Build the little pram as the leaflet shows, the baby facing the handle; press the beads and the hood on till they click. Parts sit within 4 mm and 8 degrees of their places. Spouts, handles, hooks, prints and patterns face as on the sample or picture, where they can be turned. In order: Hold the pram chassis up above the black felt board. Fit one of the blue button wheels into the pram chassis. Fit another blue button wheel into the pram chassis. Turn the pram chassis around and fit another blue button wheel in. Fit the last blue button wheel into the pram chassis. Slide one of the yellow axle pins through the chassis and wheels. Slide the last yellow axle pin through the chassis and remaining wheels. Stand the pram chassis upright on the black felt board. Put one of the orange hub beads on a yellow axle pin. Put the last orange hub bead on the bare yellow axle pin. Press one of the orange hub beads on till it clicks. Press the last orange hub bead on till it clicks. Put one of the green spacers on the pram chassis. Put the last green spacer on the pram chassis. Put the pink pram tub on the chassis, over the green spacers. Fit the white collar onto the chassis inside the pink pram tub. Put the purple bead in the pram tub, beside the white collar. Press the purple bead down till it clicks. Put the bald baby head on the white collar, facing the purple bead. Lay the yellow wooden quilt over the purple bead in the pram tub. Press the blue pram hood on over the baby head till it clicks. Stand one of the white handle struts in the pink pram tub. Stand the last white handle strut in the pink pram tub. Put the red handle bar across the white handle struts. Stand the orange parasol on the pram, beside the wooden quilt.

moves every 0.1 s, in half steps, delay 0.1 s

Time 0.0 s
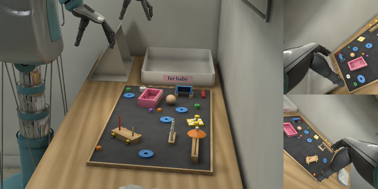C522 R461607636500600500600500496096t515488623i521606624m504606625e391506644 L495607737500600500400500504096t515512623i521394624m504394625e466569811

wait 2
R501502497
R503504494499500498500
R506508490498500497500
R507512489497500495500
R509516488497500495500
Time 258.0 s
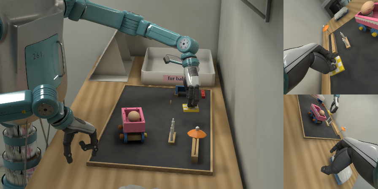C522 R459665547500600501585500553039t515509624i515584626m506544574e369621526 L547672663500600500481500598005t515465624i523446625m506444625e490612729

L448484479500540500500t500490497i499504499
L448488481500540502500t500493498i500503499
L448490479500538502500
L450490479500538502500
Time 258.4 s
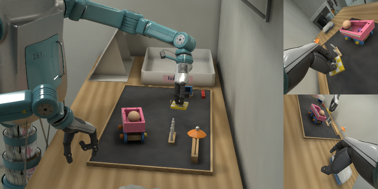C522 R459665546500600501585500553039t515509624i515584626m506544574e369621525 L534668658500600500514500599005t515465624i524446625m506444625e490611730

L450490479500538500500i499502499
L450488479498538500500
L448488481500538500500
L450490481500538502500
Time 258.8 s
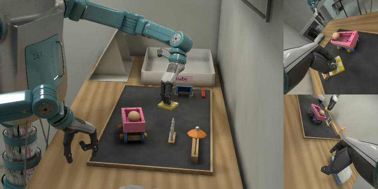C522 R459665546500600501585500553039t515509624i515584626m506544574e369621525 L523665654501600500541500591005t515465624i524446625m506444625e490611728

L450490481500538502500e508494482
L450488479500538500500
L448488479500538500500
L448490481500538500500
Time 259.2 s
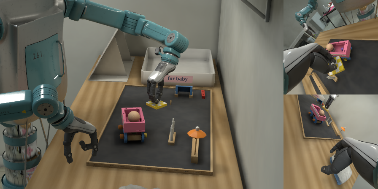C522 R459665546500600501585500553039t515509624i515584626m506544574e369621526 L512663650501600500565500576005t515465624i524446625m506444625e492611724

L450490481500538500500
L450490481502538500500
L448490479502538502500
L450492481500538502500
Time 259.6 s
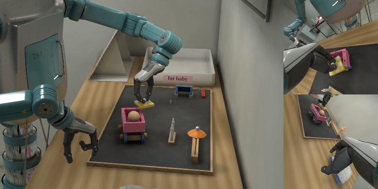C522 R459665547500600501585500553039t515509624i515584626m506544574e369621526 L501661645501600500584499554005t515465624i524446625m506444625e493611719

L456506483500534500500
L462520485500528500500
L478526490500516502500
L494522498
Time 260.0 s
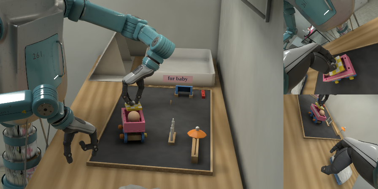C522 R459665546500600501585500553039t515509624i515584626m506544574e369621526 L493664642500600500593500536005t515465624i524446625m506444625e493613713

L500512500
hold
L500500500
hold
hold
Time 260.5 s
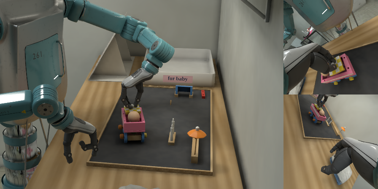C522 R459665546500600501585500553039t515509624i515584626m506544574e369621526 L493665642500600500593500536005t515465624i524446625m506444625e493614713

L500500502500502500500
L500502502498506500500
L502506502496508500500e502496500
L502510504496508500500
L502514504498506500500t499493498
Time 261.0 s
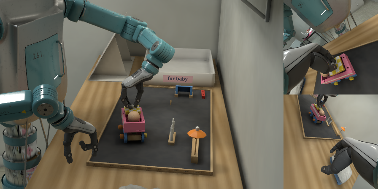C522 R459665546500600501585500553039t515509624i515584626m506544574e369621526 L493666643500600498595501532005t515465624i524446625m506444625e493614713

L500514500
L498512500
L500510500t499495499i500502500m500503499
Lt500498500i500501500m500501500
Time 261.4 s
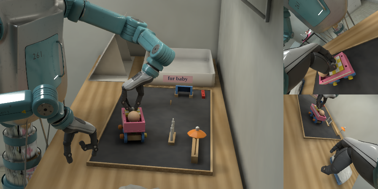C522 R459665546500600501585500553039t515509624i515584626m506544574e369621526 L493669643500600497596501530005t515465624i524446625m506444625e493615713

L500502500t500501500i500499500m500499500
Li500498500
Lt500502500i500497500m500498500
Lt500502500i500497500m500498500
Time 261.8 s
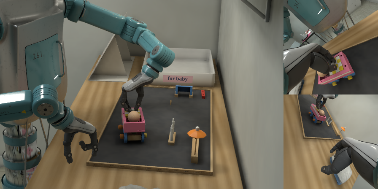C522 R459665546500600501585500553039t515509624i515584626m506544574e369621526 L493670643500600497595501530008t515467624i524445625m506442626e493615713

Lt500505500i500493500m500493500
Lt500504500i500493500
Lt500502500m500496500
hold
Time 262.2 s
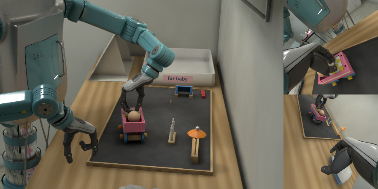C522 R459665546500600501585500553039t515509624i515584626m506544574e369621526 L493670643500600497595501530018t515471624i524439625m506437626e493615713

hold
hold
L500476500
L500452500
L500436500
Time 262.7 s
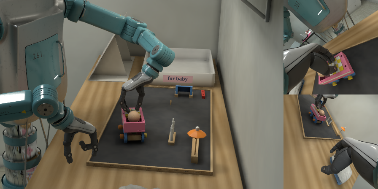C522 R459665546500600501585500553039t515509624i515584626m506544574e369621526 L493668643500600497595501530020t515471624i524436625m506436626e493614713

L500438500
L500460500
hold
hold
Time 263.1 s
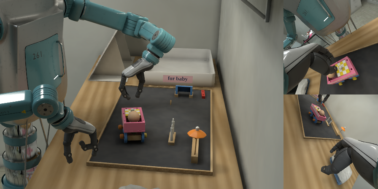C522 R459665546500600501585500553039t515509624i515584626m506544574e369621526 L493656643500600497595501530020t515471624i524436625m506436626e494610714

hold
L504502508500494502500t500505500i500494500m500495499
L510502518500486502500t500511500i500489500m500489499
L519504530500476500500t500515500i500484500m500485500
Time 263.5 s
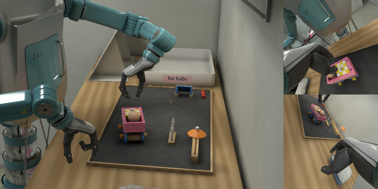C522 R459665546500600501585500553039t515509624i515584626m506544574e369621526 L494656645499600498594502534030t515475624i524431625m506431625e494610716

L523506540500468500500t500517500i500483500m500483500
L527506546502464500500t500518500i500482500m500483500e485490562
L527508546502462502500t500518500i500483500m500483500
L527508546500462502500
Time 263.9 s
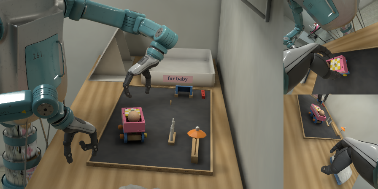C522 R459665546500600501585500553039t515509624i515584626m506544574e369621526 L499657653500600498584501554068t515494625i524411626m506412625e492609725

L527508548500462500500
L527506548500462500500
L527506546500464500500
L527506546500464500500
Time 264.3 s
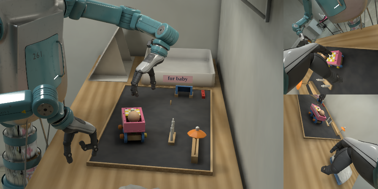C522 R459665546500600501585500553039t515509624i515584626m506544574e369621526 L505659664499600498563502578085t515504625i524403625m506403625e485608741

L527506546502462500500
L527508546502462502500
L527508546500464502500
L527508548500464500500
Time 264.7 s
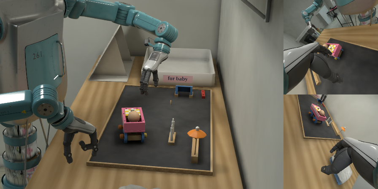C522 R459665546500600501585500553039t515509624i515584626m506544574e369621526 L511661674499600498538502592085t515504625i524403625m506403625e480605750

L527506548500462500500
L527506546500462500500
L527506546502462500500
L527506546502464500500
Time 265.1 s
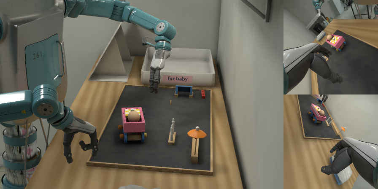C522 R459665546500600501585500553039t515509624i515584626m506544574e369621526 L517662684499600499511501599085t515504625i524403625m506403625e474602757

L525508546500464500500
L527508546500462500500
L527506548502462500500
L527506548502464500500
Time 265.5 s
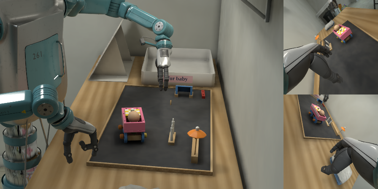C522 R459665546500600501585500553039t515509624i515584626m506544574e369621526 L522663693499600499486501599085t515504625i524403625m506403625e470599761

L525508546500464500500
L527508546500462500500
L527506546502462500500
L527506546502462500500
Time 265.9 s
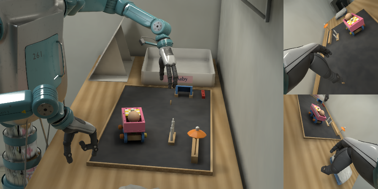C522 R459665546500600501585500553039t515509624i515584626m506544574e369621526 L529665704499600499456500590085t515504625i524403625m506403625e465595765

L527506548500462500500
L527508548500464500500
L527508546502464500500
L527508546502462500500
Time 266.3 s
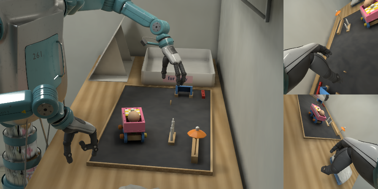C522 R459665546500600501585500553039t515509624i515584626m506544574e369621526 L534666713499600499436500577085t515504625i524403625m506403625e463593767

L527506546500462498500
L527506546500464498500
L527506546502464500500
L527508548502462500500
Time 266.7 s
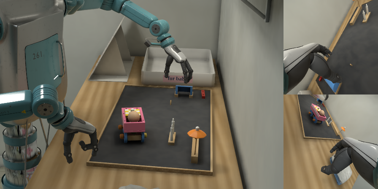C522 R459665546500600501585500553039t515509624i515584626m506544574e369621526 L540668724499600500415499553085t515504625i524403625m506403625e462592768

L527508546500462500500
L527506546500462500500
L527508544502464500500
L525520542502466500500
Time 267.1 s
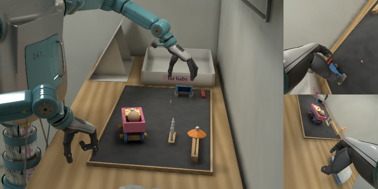C522 R459665546500600501585500553039t515509624i515584626m506544574e369621526 L546669733499600500405499530085t515504625i524403625m506403625e462593768

L521532536500470500500
L510532520
L502526508502494498500
L500514502
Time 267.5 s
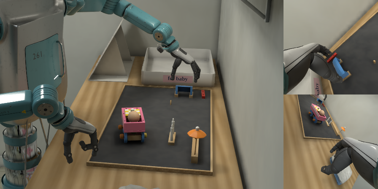C522 R459665546500600501585500553039t515509624i515584626m506544574e369621526 L549676739499600500401499513085t515504625i524403625m506403625e464596766

L500504498500500500500
hold
L500500500
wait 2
L502514500
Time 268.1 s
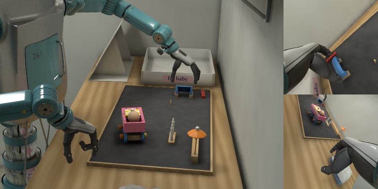C522 R459665546500600501585500553039t515509624i515584626m506544574e369621526 L549676739499600500401499513085t515504625i524403625m506403625e464597766

L502528498500502498500e512508492
L502538498
L502540498
L498538500
